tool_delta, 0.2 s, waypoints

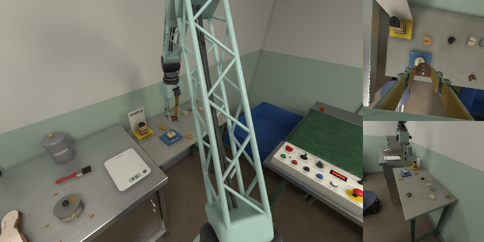R -55 589 837, 1 100 1, 74 -2 68, 52. Camera 779, 0 60 80, 100 0 0

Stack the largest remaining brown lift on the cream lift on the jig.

R504480525502501503492
